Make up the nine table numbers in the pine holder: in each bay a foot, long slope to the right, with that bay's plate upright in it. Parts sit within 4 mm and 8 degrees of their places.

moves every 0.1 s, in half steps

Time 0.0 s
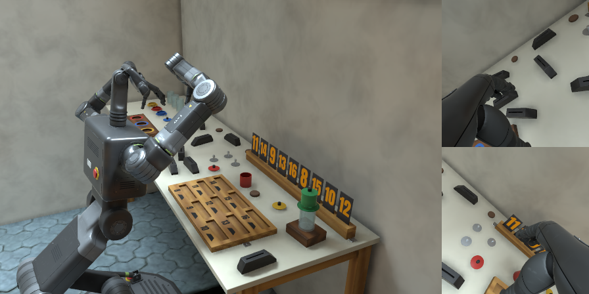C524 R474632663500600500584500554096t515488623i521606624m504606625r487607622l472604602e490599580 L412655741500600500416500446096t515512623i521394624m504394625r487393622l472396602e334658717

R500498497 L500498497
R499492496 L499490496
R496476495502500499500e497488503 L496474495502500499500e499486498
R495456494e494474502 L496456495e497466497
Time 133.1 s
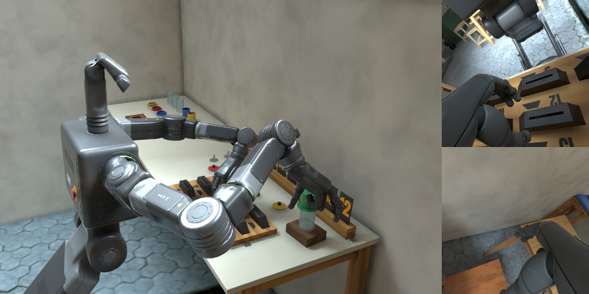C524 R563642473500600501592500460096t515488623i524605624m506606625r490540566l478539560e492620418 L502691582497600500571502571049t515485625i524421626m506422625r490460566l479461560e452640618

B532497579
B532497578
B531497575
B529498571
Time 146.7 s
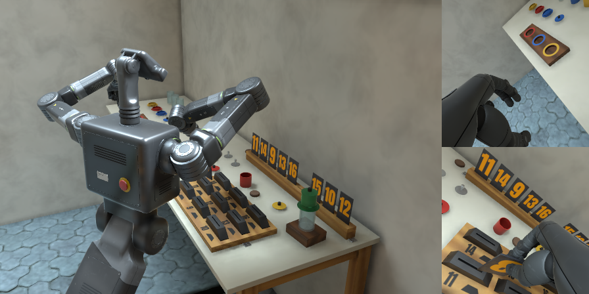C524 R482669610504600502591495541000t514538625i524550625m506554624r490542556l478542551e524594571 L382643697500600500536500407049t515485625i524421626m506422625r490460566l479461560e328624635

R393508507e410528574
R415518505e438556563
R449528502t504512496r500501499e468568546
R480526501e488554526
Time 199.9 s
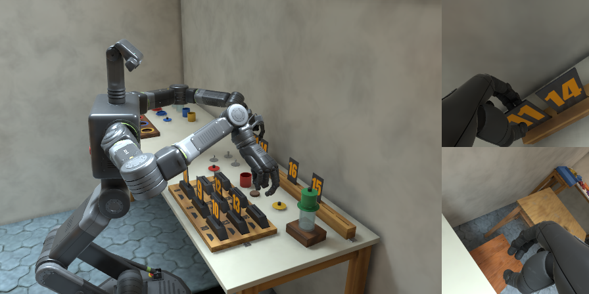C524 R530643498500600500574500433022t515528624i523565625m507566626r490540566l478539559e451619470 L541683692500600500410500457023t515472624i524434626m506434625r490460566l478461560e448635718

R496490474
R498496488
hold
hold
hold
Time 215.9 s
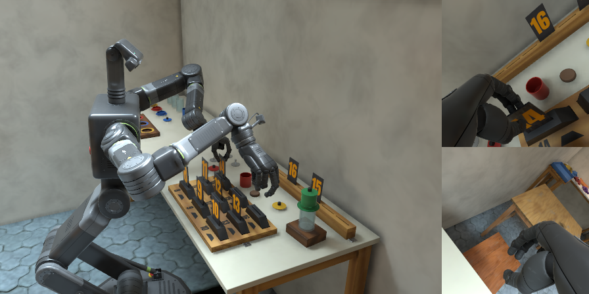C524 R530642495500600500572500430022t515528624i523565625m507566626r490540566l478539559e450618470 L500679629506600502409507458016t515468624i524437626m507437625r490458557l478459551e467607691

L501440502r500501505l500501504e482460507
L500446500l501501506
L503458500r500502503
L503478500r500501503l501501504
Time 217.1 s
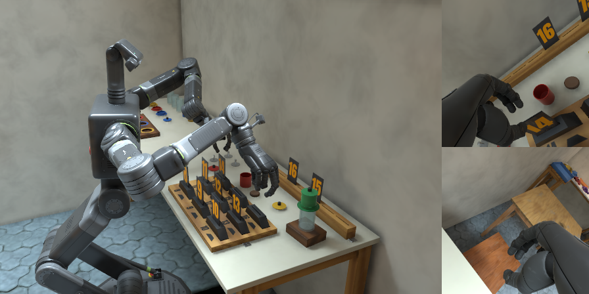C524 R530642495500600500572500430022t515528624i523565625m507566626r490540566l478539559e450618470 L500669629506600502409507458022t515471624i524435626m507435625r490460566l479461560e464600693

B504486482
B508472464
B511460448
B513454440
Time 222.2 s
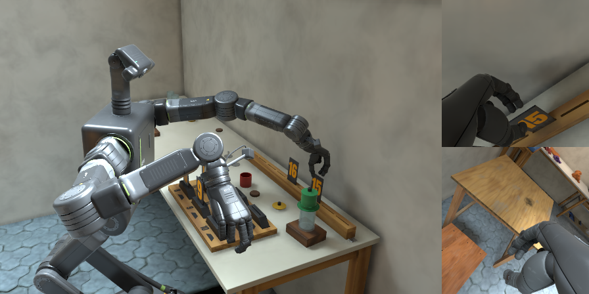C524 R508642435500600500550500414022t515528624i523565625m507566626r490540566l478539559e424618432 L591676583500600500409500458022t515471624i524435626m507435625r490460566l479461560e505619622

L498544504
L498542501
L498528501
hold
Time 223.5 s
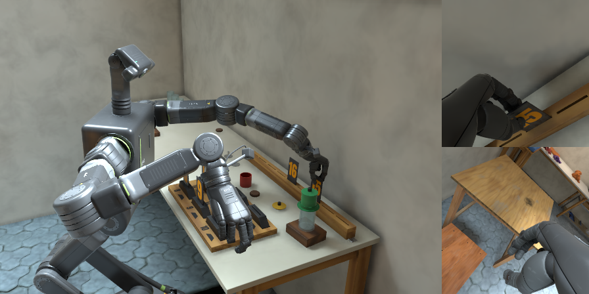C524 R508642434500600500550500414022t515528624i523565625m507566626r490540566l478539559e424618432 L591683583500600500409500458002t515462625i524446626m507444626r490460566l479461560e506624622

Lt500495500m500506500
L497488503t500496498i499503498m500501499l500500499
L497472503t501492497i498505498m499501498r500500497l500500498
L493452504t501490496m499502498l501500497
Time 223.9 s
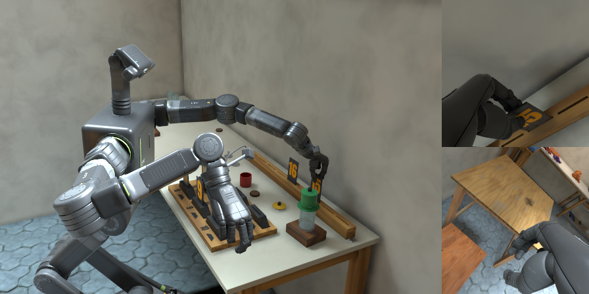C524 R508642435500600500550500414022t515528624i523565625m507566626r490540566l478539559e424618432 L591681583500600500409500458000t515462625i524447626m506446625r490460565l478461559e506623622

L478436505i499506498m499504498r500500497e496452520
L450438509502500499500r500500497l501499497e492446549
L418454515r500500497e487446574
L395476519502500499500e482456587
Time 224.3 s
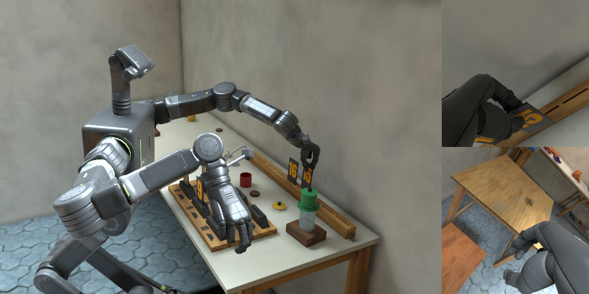C524 R508642434500600500550500414022t515528624i523565625m507566626r490540566l478539559e424618432 L582670584501600501409501458000t514461624i524448626m506446625r490460561l479460556e504613632

L385488522r500500497l500500498e476462583
L381496520500500500500e477472572
L381498520500500500500e477476562
L379500519502500499500m500504498r500499498l500499498e477480554
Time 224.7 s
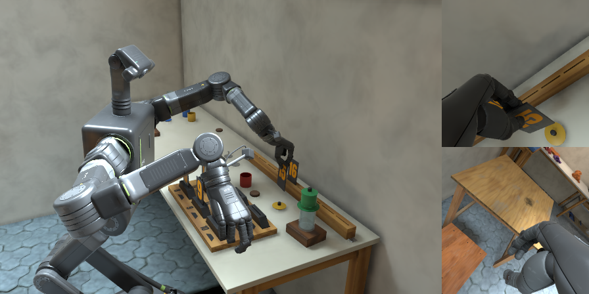C524 R508642435500600500550500414022t515528624i523565625m507566626r490540566l478539559e424619432 L556669589503600501409503458000t514461624i524448626m506446625r490460559l479460553e499607647

L381498520e476478546
L381500520502500499500
L381502520r499499499l500499499
L382502519
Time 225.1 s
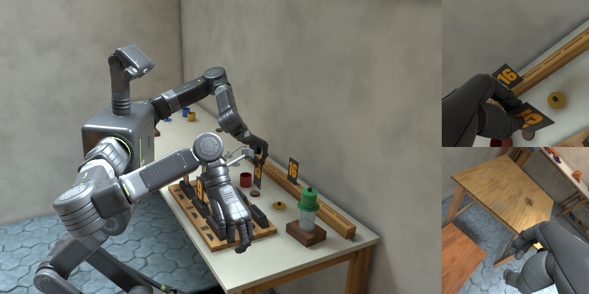C524 R508642435500600500550500414022t515528624i523565625m507566626r490540566l478539559e424618432 L535669592505600502409505458000t515461624i524448626m506446625r490459557l479459552e495603656

L385508519501500502500e489492518
L404518517t502491497r500499499l500500499e494492505
L441528511500500500500e502504496
L471528506e506514495
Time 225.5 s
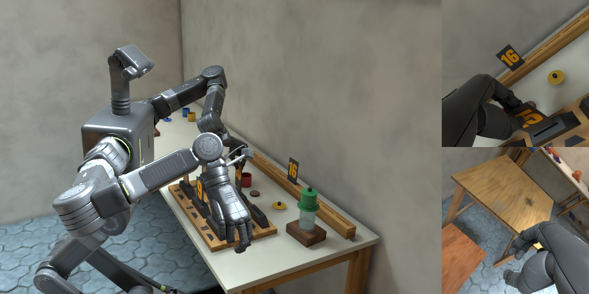C524 R508642434500600500550500414022t515528624i523565625m507566626r490540566l478539559e424618432 L516673595505600502409506458000t515461624i524448626m506446625r490458556l478458551e493602659

L490516503
L498504501501500502500
hold
L498500501
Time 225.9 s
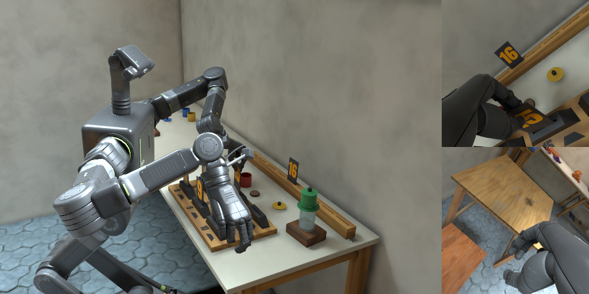C524 R508642435500600500550500414022t515528624i523565625m507566626r490540566l478539559e424618432 L516675595505600503409505458000t515461624i524448626m506446625r490458556l478458551e494604658

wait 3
L500500503
hold
hold
Li498506497r500499500
hold
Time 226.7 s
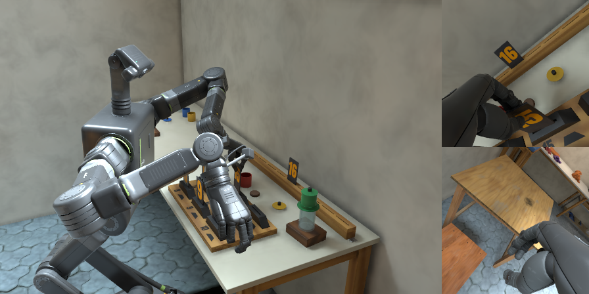C524 R508642435500600500550500414022t515528624i523565625m507566626r490540566l478539559e424618432 L516675595505600503409505459000t515461624i524448626m506446625r490457556l478458551e494604658

L500498503499498498500
L500500503499490496500
L498504501502480493500
L500504500503482495500
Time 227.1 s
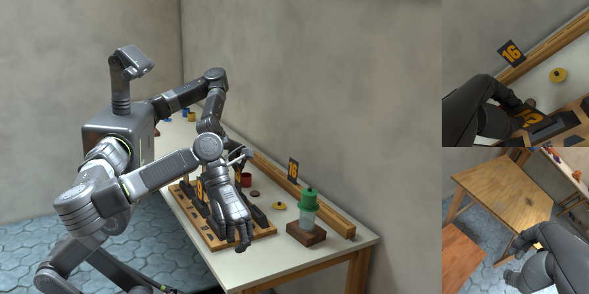C524 R508642435500600500550500414022t515528624i523565625m507566626r490540566l478539559e424618432 L516675595507600503412508453000t515461624i524448625m506446625r490457556l478458551e495604656

hold
hold
hold
hold
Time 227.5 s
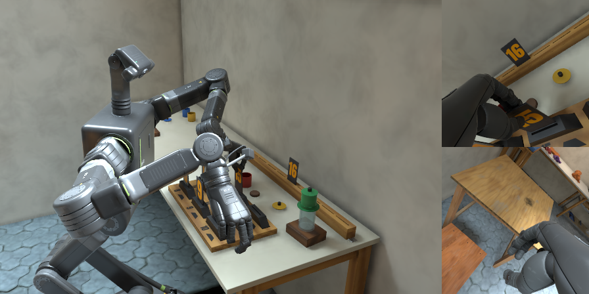C524 R508642434500600500550500414022t515528624i523565625m507566626r490540566l478539559e424618432 L516676595508600504414509449000t515461624i524448625m506446625r490457556l478458551e496605654

hold
L498502501500498503500
L498504501501498504500
L498506501
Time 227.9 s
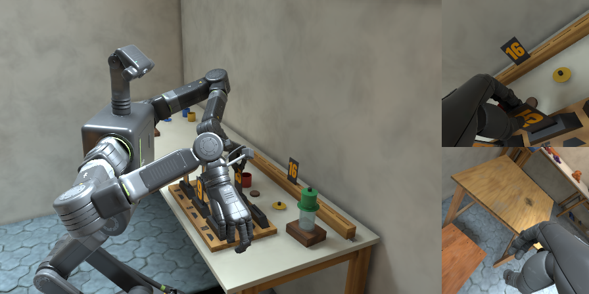C524 R508642435500600500550500414022t515528624i523565625m507566626r490540566l478539559e424618432 L516676595506600505415508449000t515461624i524448625m506446625r490457556l478458551e496605654

L498506501501500502500
L497510503
L498514504
L500518503
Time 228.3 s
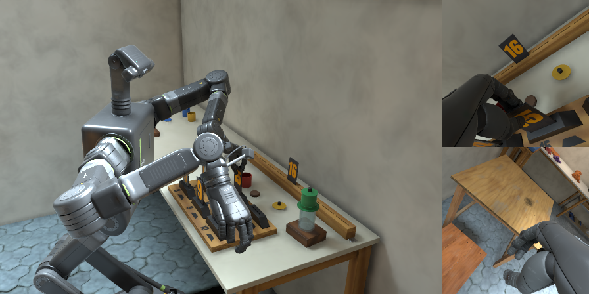C524 R508642435500600500550500414022t515528624i523565625m507566626r490540566l478539559e424618432 L516678595505600505415507449000t515461624i524448625m506446625r490457556l478458551e497606653

L498518501
L498518501
L498516501
L498510501
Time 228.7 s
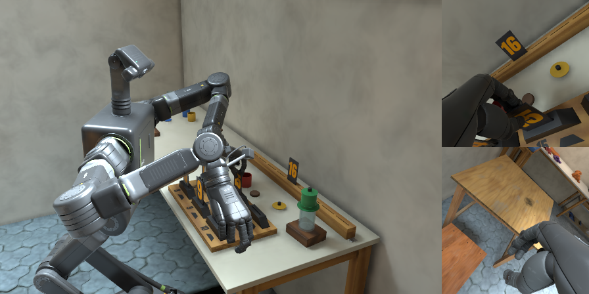C524 R508642435500600500550500414022t515528624i523565625m507566626r490540566l478539559e424618432 L516682595505600505415507449000t515461624i524448625m506446625r490457556l478458551e498609653

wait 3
L500500503t501493498i498504499m500503499
Lt500498500i499501500m500501500
Lt500501500i500499500m500499500
Lt500501500m500499500
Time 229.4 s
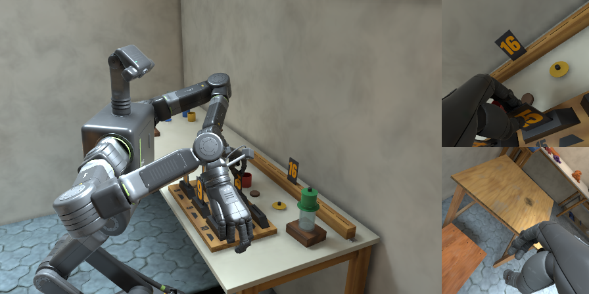C524 R508642434500600500550500414022t515528624i523565625m507566626r490540566l478539559e424618432 L516683595506600505415508449000t514462625i524448626m506445626r490457556l478458551e498609653

Lt500502500i501498500m500498500
L498494501t500502500i500497500m500497500
L498480501t500506500i500493500m500494500r500501501l500501501
L500462503t501508500i500489500m500491500r500500503e491476505
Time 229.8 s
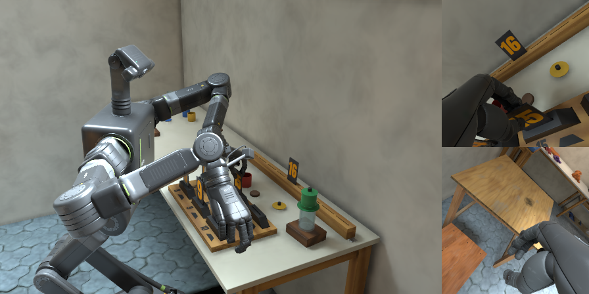C524 R508642435500600500550500414022t515528624i523565625m507566626r490540566l478539559e424618432 L516682595505600505415507449007t514465625i524444625m506442625r490457556l478459551e498608653

L509444508i500491500r500502506l500501504e483464517
L524434513r500501503e478464527
L556448526498502501500r500503504l501501506e475482542
L586468539497504503500r500502504e475496548
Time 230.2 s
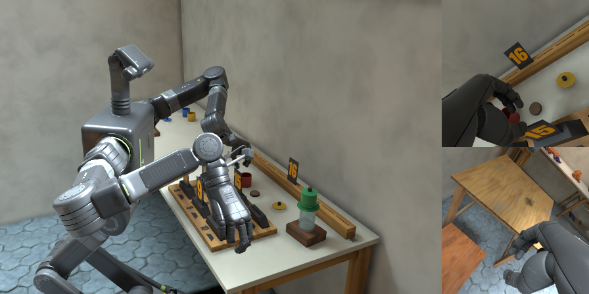C524 R508642434500600500550500414022t515528624i523565625m507566626r490540566l478539559e424618432 L521671597505600505414507449021t515471624i524435625m506435625r490459561l478460555e494603658

L604486548497506503500l501501504e480510544
L607494548497506503500e485510534
L606498547497506503500r500499502
L606498547497506503500l500500501
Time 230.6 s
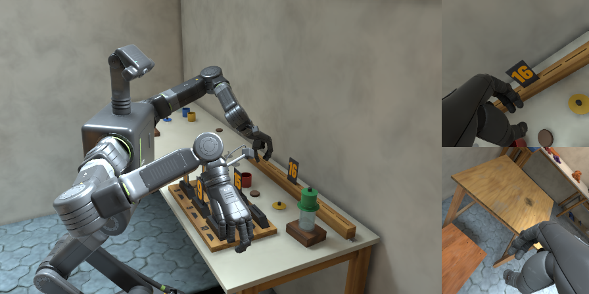C524 R508642435500600500550500414022t515528624i523565625m507566626r490540566l478539559e424618432 L543669606502600503412503452022t515471625i524435625m506435625r490460565l479461559e490605665

L606500547497506503500
L607502548497506500500e507516496
L606508547497506500500
L600518543498506501500
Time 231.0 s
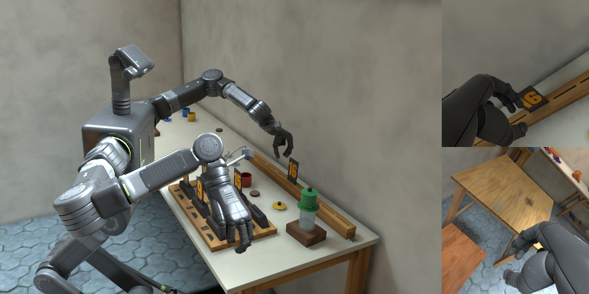C524 R508642435500600500550500414022t515528624i523565625m507566626r490540566l478539559e424619432 L564670615500600501410501456022t515471625i524435625m506435625r490460566l479461560e492608665

L571540531
L540558519499502498500
L515562508
L503550503e506518495
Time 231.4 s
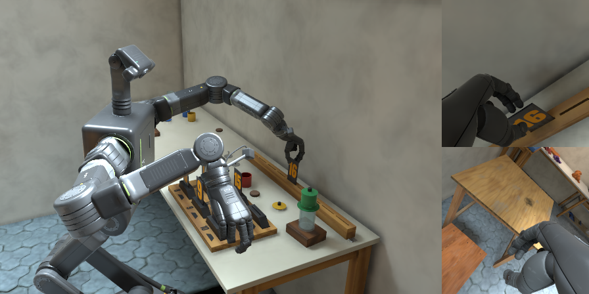C524 R509642434500600500550500414022t515528624i523565625m507566626r490540566l478539559e424619432 L574678620499600500409499458022t515471625i524435625m506435625r490460566l479461560e495615663

L498528501
hold
hold
hold
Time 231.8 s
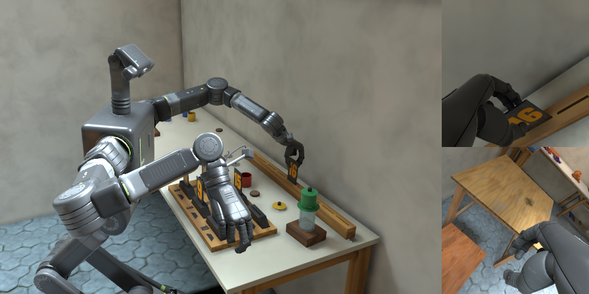C524 R508642434500600500550500414022t515528624i523565625m507566626r490540566l478539559e424618432 L575683620500600500409500458022t515471625i524435625m506435625r490460566l479461560e495616662

hold
hold
hold
L496496501
hold
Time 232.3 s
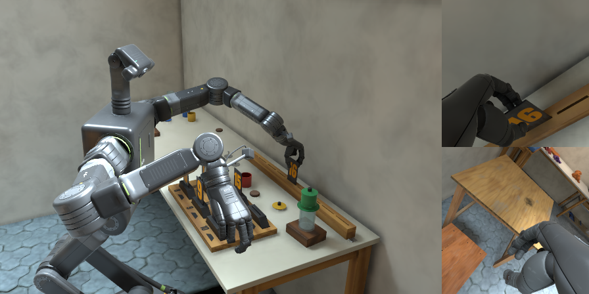C524 R508642435500600500550500414022t515528624i523565625m507566626r490540566l478539559e424618432 L575683620500600500409500458022t515471625i524435625m506435625r490460566l479461560e495616662

hold
hold
Lt500497500i500503500m500503500
Lt500495500i500505500m500505500
Lt500495500i500505500m500505500
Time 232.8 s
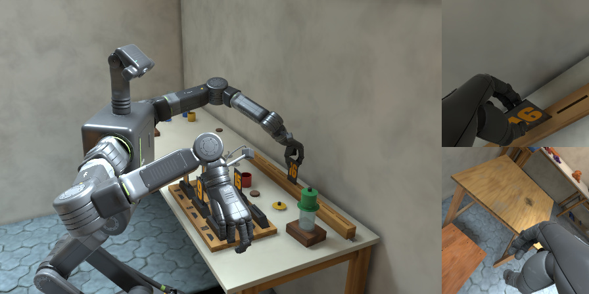C524 R508642435500600500550500414022t515528624i523565625m507566626r490540566l478539559e424618432 L574683619500600500409500458017t515469625i524437626m506437626r490460566l479461560e495616662

Lt500495500i499506500m500506500
Lt500495500i499506500m500506500
Lt500495500i500506500m500506500
Lt500495500i500506500m500506500
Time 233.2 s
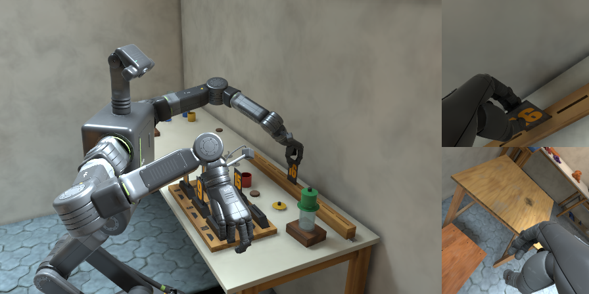C524 R508642435500600500550500414022t515528624i523565625m507566626r490540566l478539559e424618432 L574683620500600500409500458006t515464625i523444626m506443626r490460566l479461560e495616662

Lt500495500i500505500m500505500
L498494501t500498499i500502499m500501499
L498482501t500494497i499503498m500502498r500500499l500500499
L497464500t501490496i499504498m500503497r500500497l501500497
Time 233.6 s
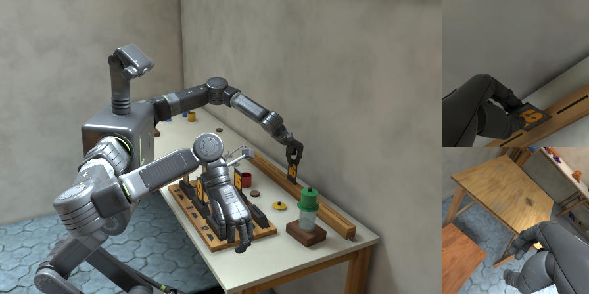C524 R508642435500600500550500414022t515528624i523565625m507566626r490540566l478539559e424618432 L574683619500600500409500458001t515462625i524447626m506446626r490460566l479461560e495615662

L492446494
L482438482r500500497
L463446453r500500497l501500497
L443464427502502499500m499504498e503470479
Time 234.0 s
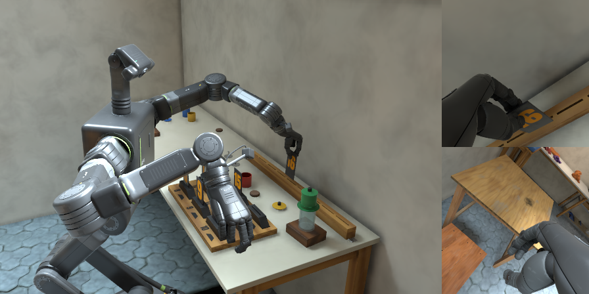C524 R508642435500600500550500414022t515528624i523565625m507566626r490540566l478539559e424618432 L571671615500600500409500458000t515461624i524447626m507446625r490460562l479461556e494611662

L433480412r500500497e508470467
L432490411502500499500r500500497l500500498
L431498409502500499500
L432498411
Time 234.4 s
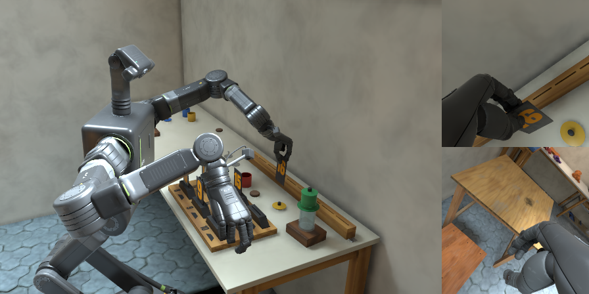C524 R508642434500600500550500414022t515528624i523565625m507566626r490540566l478539559e424618432 L558669596502600501409502458000t515461624i524447626m506446625r491460559l479461553e496606655

L432498411499502498500t501492498m500504499r499499498l500499498e517488443
L432498411499502498500e515482435
L431498409500500497500
L431500409502500499500
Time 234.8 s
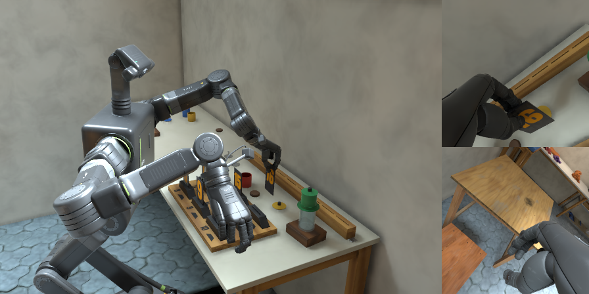C524 R508642435500600500550500414022t515528624i523565625m507566626r490540566l478539559e424618432 L546669580503600501409504459000t515461624i524447626m506446626r490459557l479460552e500603642

L433504412502502499500r500498499l500499499
L439512423
L459522449
L477526473
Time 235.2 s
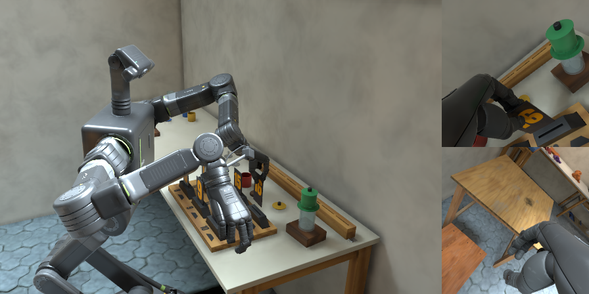C524 R508642434500600500550500414022t515528624i523565625m507566626r490540566l478539559e424618432 L533671563505600502409505460000t515461624i524447626m506446626r490458556l478459551e502605628

L492520494
hold
hold
hold
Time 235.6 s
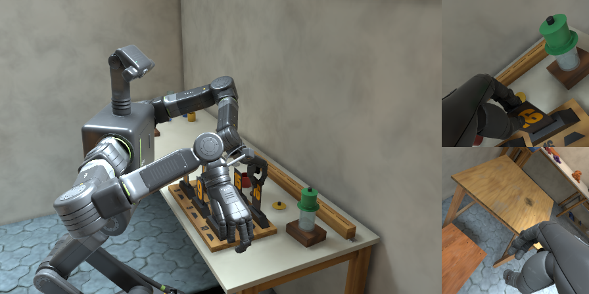C524 R508642435500600500550500414022t515528624i523565625m507566626r490540566l478539559e424618432 L532674561504600502409505460000t515461624i524447626m506446626r490458556l478459551e503606626

L498504501500496497500e499496490
L500510503500494497500
L498512504500496497500
L498512504
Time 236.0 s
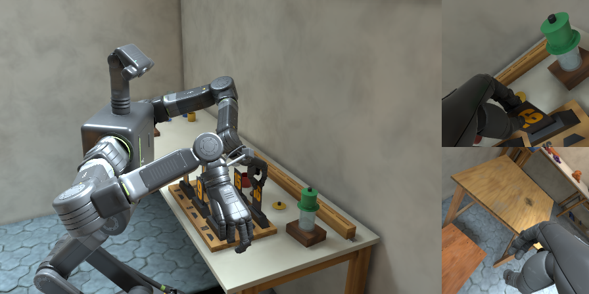C524 R508642434500600500550500414022t515528624i523565625m507566626r490540566l478539559e424618432 L532676561506600502410506457000t515461624i524447626m506446626r490458556l478459551e503606625

L497512503
L498514501
L498516501
L498516501
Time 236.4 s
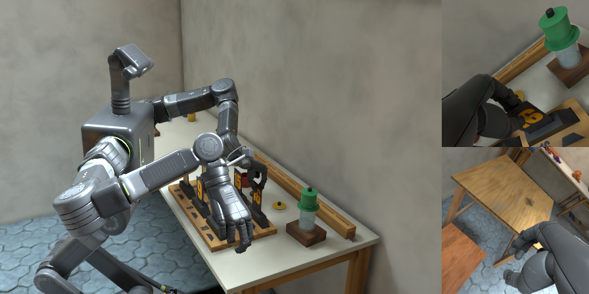C524 R508642435500600500550500414022t515528624i523565625m507566626r490540566l478539559e424618432 L532679561506600503410506457000t515461624i524447626m506446626r490458556l478459551e503608624

L497518503
L497516503
L498510501
hold
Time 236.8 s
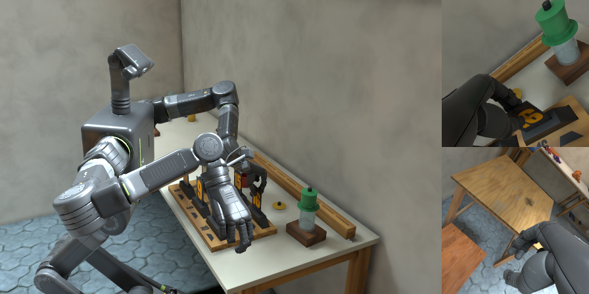C524 R508642435500600500550500414022t515528624i523565625m507566626r490540566l478539559e424618432 L532683561506600503410506457000t515461624i524447626m506447626r490458556l478459551e504610624

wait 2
Lt501496499i499502499m500502499
Lt500501500i500501500m500501500
Li500499500m500499500
Lt500502500i500498500m500498500
L498498504t500502500i500497500m500497500
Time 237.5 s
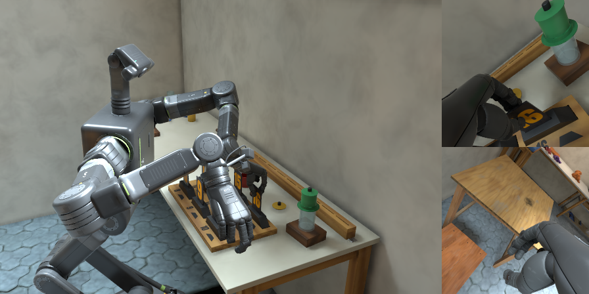C524 R508642434500600500550500414022t515528624i523565625m507566626r490540566l478539559e424618432 L532683561506600503410506457003t515463625i524446626m506445626r490458556l478459551e504610624

L498494504t500503500i500497500m500497500
L498480501t500508500i500491500m500491500r500500503l500500502
L497460503t500512500i500486500m500487500r500501504l500501503
L493436514t500516500i500484500m500483500r500503504l501502506e489460515
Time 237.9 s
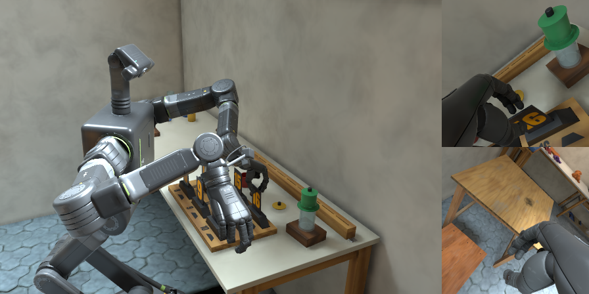C524 R508642434500600500550500414022t515528624i523565625m507566626r490540566l478539559e424618432 L532678561506600502410506457023t515472625i524435626m506434626r490458559l478459553e503609625

L486418530t500516500i500483500m500484500r500502505l500501504e483448533
L477418556500500503500r500501505e479450562
L467428578500500506500r500500504l500500502e475458585
L463438592498500507500e468464595
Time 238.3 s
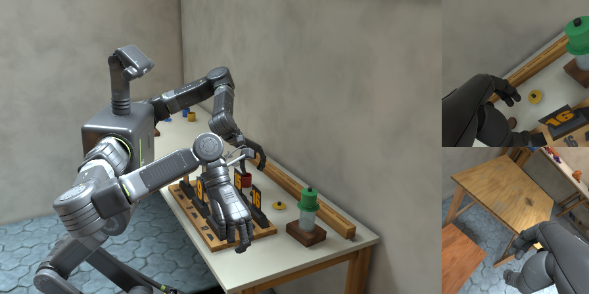C524 R508642435500600500550500414022t515528624i523565625m507566626r490540566l478539559e424618432 L527663573504600502410504457049t515485625i524421626m506421626r490460565l478460557e499599636

L461444593497500505500r500500502
L461446593498500504500l500500502
L461452586500500506500
L469462568l501500501
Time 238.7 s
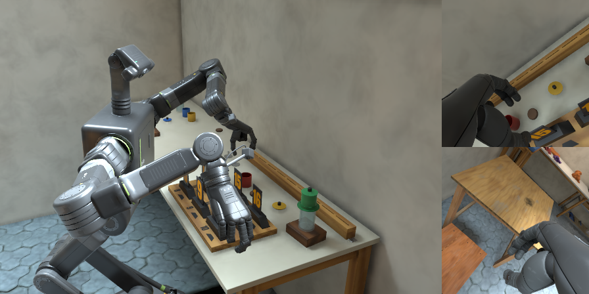C524 R508642435500600500550500414022t515528624i523565625m507566626r490540566l478539559e424618432 L519653591501600500410501457050t515486625i524421626m506421626r490460566l478461559e491595656

L479474547
L491486523
hold
hold
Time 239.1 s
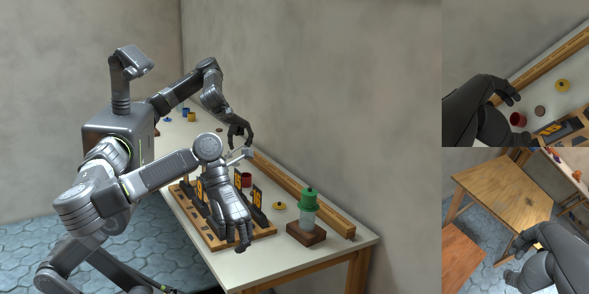C524 R508642434500600500550500414022t515528624i523565625m507566626r490540566l478539559e424618432 L517650595500600501410500457050t515486625i524421626m506421626r490460566l479460559e487594663

hold
hold
L498500504
hold
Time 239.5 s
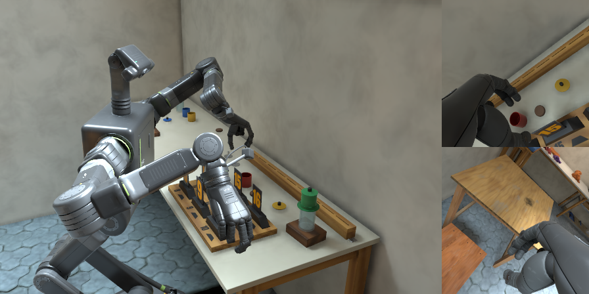C524 R508642435500600500550500414022t515528624i523565625m507566626r490540566l478539559e424618432 L517650595500600501410500457050t515486625i524421626m506421626r490460566l479460559e487594662

hold
hold
hold
hold
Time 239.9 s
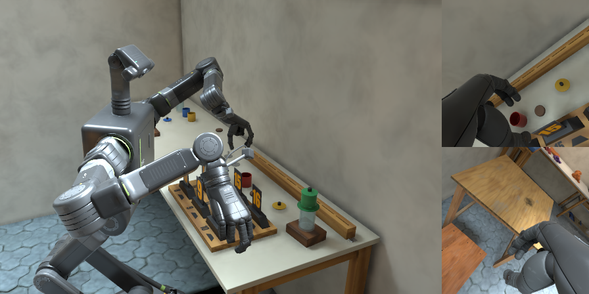C524 R508642435500600500550500414022t515528624i523565625m507566626r490540566l478539559e424618432 L517650595500600501410500457050t515486625i524421626m506421626r490460566l479460559e487594663

hold
hold
hold
hold
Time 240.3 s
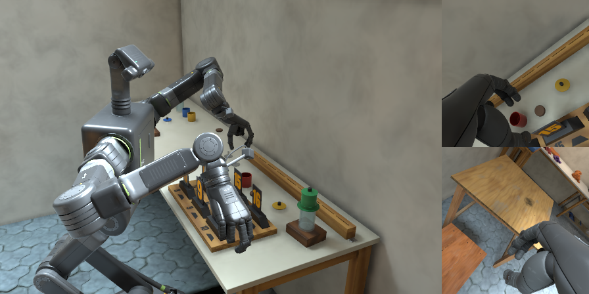C524 R508642435500600500550500414022t515528624i523565625m507566626r490540566l478539559e424618432 L517650595500600501410500457050t515486625i524421626m506421626r490460566l479460559e487594663

hold
hold
hold
hold
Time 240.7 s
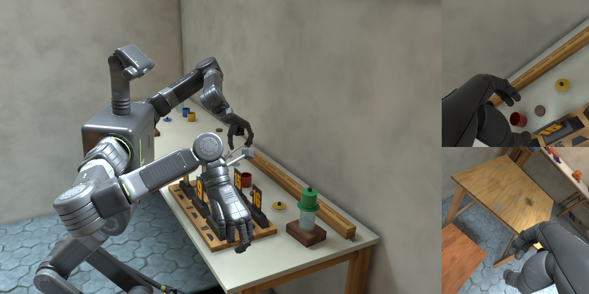C524 R508642435500600500550500414022t515528624i523565625m507566626r490540566l478539559e424618432 L517650595500600501410500457050t515486625i524421626m506421626r490460566l479460559e487594663

done
